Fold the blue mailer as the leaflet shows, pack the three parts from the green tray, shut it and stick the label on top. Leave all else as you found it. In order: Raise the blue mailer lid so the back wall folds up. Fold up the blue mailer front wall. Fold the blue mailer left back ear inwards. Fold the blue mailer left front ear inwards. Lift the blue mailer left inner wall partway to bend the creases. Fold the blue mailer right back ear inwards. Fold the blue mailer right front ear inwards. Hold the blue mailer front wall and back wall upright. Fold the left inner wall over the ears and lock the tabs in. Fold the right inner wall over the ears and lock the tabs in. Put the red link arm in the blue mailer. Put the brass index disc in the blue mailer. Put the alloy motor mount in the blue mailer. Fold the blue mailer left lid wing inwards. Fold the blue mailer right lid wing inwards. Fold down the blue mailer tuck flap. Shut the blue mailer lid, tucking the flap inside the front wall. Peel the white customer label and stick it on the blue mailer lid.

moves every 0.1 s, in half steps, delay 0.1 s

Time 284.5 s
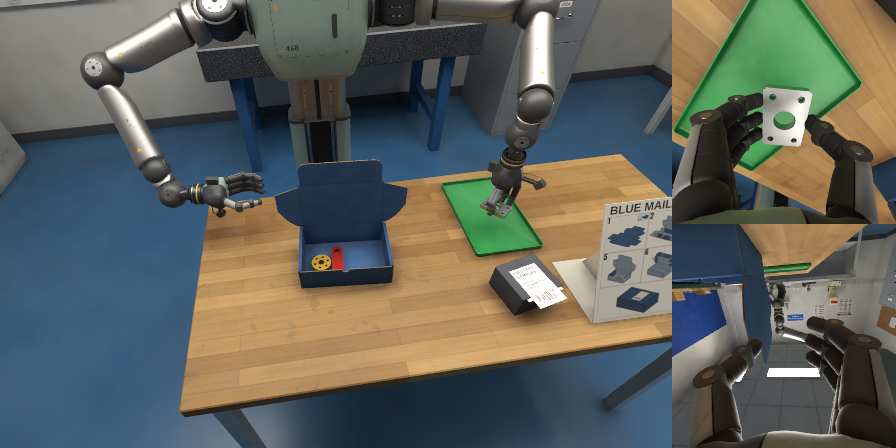C546 R438676453599509506494500600051t500465645i523534647m500533647r477534647e343603495 L608691449500600499433499426046t500533645i523470646m500469646r477469646e624583512

L412480440502478500500
L412482444502478500500
L412482444500478500500
L412482444498478500500e459494419
L410484445498478500500e453492418
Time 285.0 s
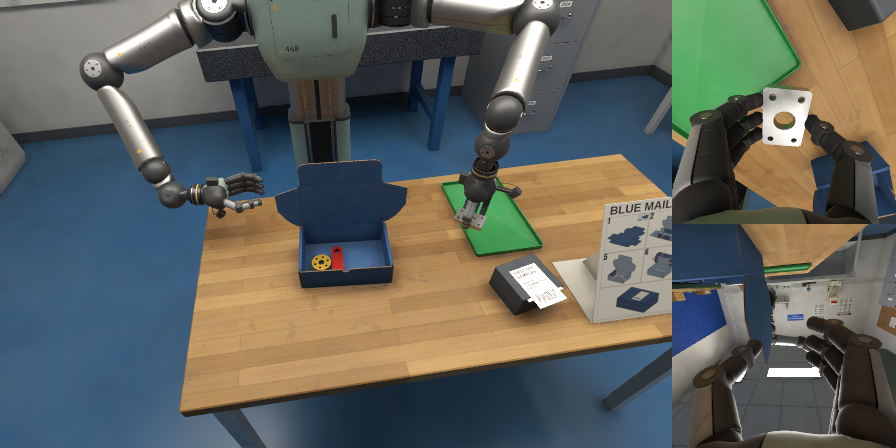C546 R438677452599509506494500600051t500465645i523534647m500533647r477534647e343603495 L583686432500600500450500414046t500533645i523470646m500469646r477469646e617582492

L407484449500478500500
L402488461500478502500
L398492472498478502500
L395496486498478500500
L394498494500478500500
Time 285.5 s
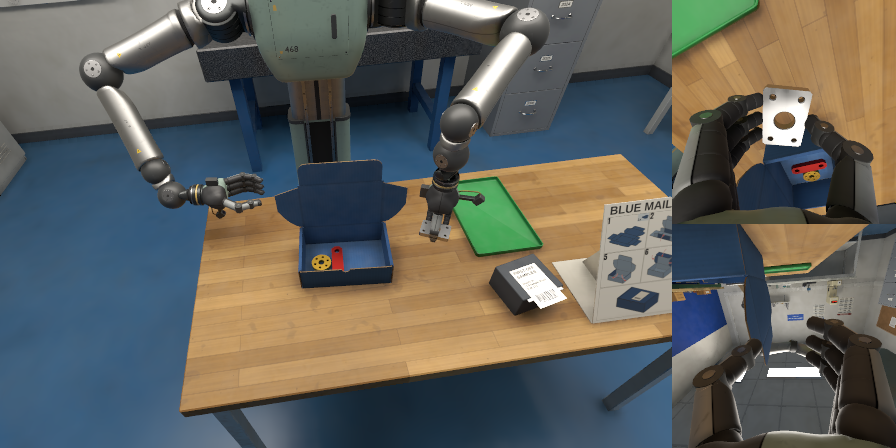C546 R438677452599509506494500600051t500465645i523534647m500533647r477534647e343604495 L556684421500600500469499405046t500533645i523470646m500469646r477469646e603582473

L394500496500478500500
L394500498500478500500e430504446
L393500500500478502500e424490445
L391500500500478502500e417492448
L396500498498480500500
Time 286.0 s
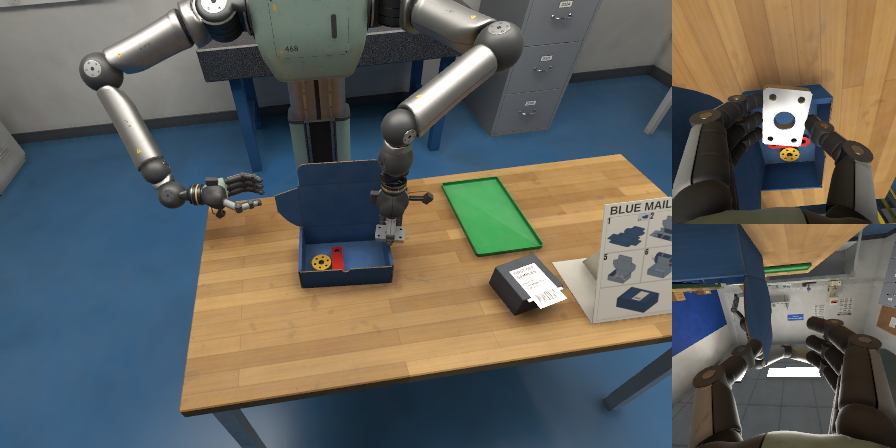C546 R438677452599509506494500600051t500465645i523534647m500533647r477534647e343603495 L527684420500600500489500401046t500533645i523470646m500469646r477469646e585583458

L397500500498480500500
L417502501500482502500e427494470
L437500501500486502500e440488477
L470496501e467492488
L494498503
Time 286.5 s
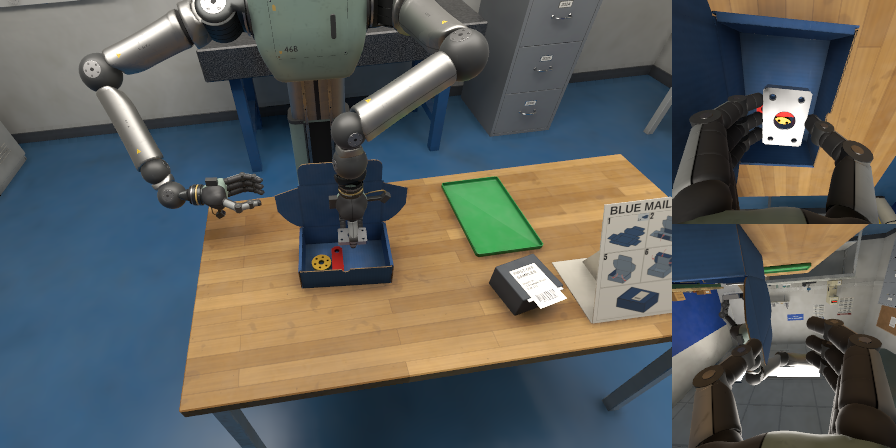C546 R438677452599509506494500600051t500465645i523534647m500533647r477534647e343604495 L503685420500600500505500400046t500533645i523470646m500469646r477469646e565583449

L504498502
hold
hold
hold
L502498502
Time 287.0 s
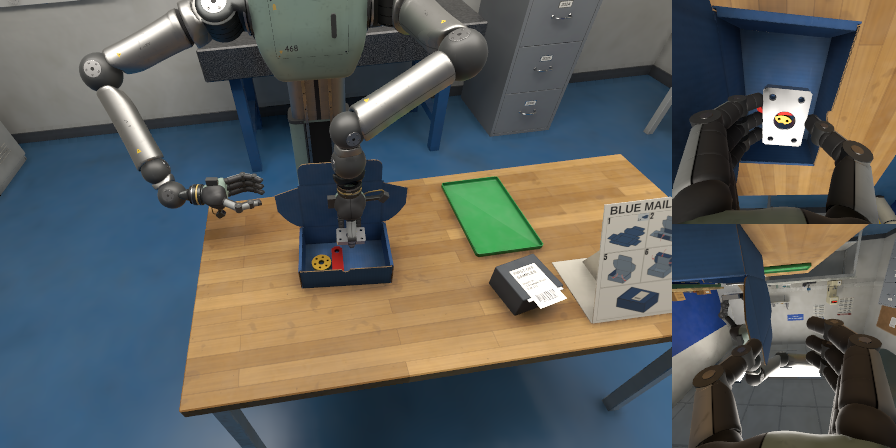C546 R438677452599509506494500600051t500465645i523534647m500533647r477534647e343603495 L503685420500600500505500400046t500533645i523470646m500469646r477469646e564582449

L504498502
hold
hold
hold
R503496506500502500500 L518502504t500486496i500508498m500507499r500507499
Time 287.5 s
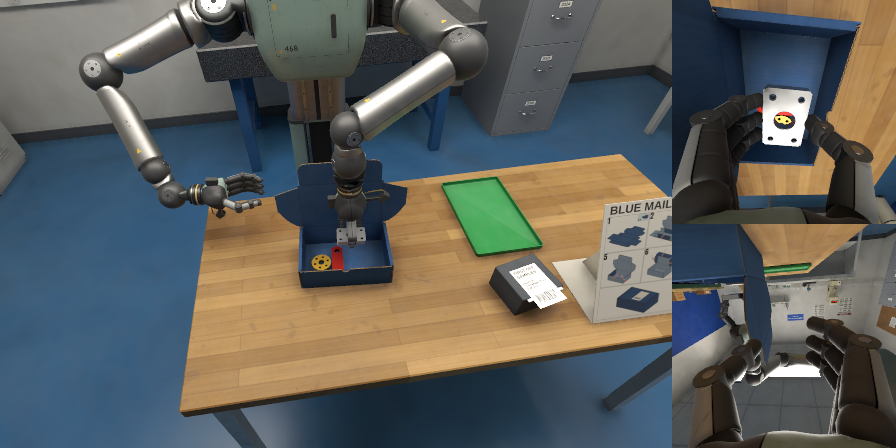C546 R438677452599509506494500600051t500465645i523534647m500533647r477534647e343603495 L503685420500600500505500400046t500533645i523470646m500469646r477469646e564582449

R503496508 L532510504t500477493i500513497m500512498r500512498
R503496506 L536530504t500470489i500516496m500516497r500516497
L532548504
L520560502t500470489i500517496m500516496r500516496
L506564503
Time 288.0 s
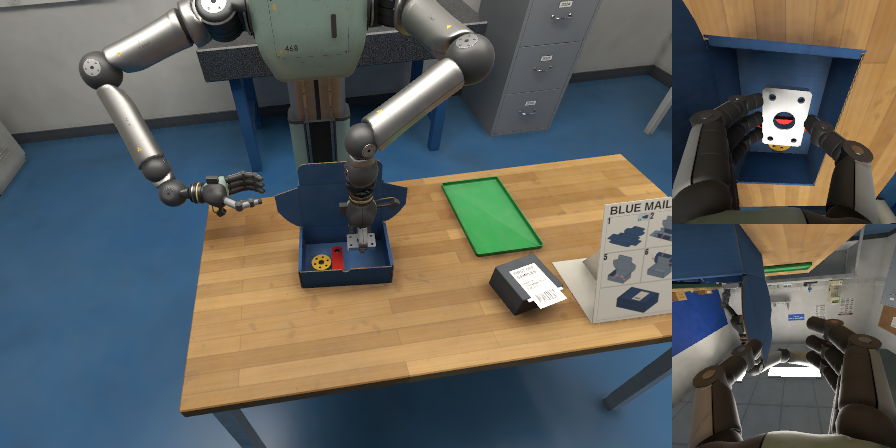C546 R438676453599509505495500600051t500465645i523534647m500533647r477534647e343603496 L511693420500600500505500400044t500531644i523470646m500470646r477469646e568586451

L500564502r500517496
L500562502
L502554502
L502540502t500477493i500513497m500512497r500513497
L504520502t500492498i500504499m500504499r500504499
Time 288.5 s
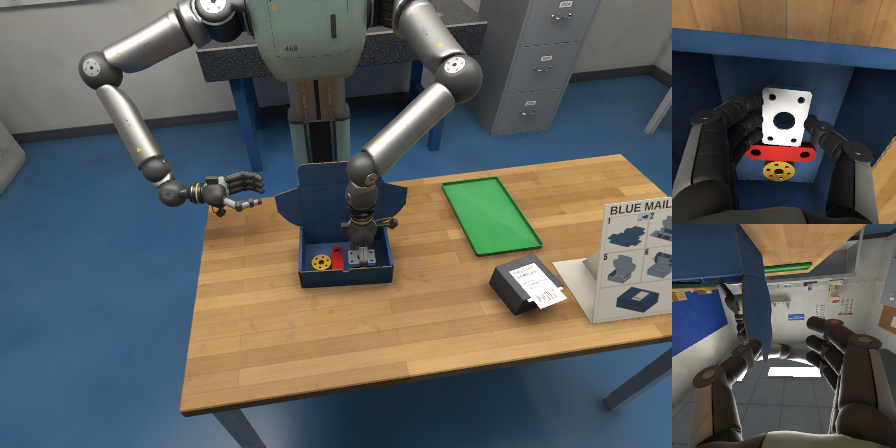C546 R438676453599509505495500600051t500465645i523534647m500533647r477534647e343603496 L511710420500600500505500400044t500531644i523470646m500470646r477469646e565597451

L502504502t500501500i500499500m500499500r500499500
hold
Li500499500m500499500r500499500
Lt500500499m500499500r500499500
Lt500502500i500497500m500497500r500497500
Lt500507500i500492500m500493500r500493500
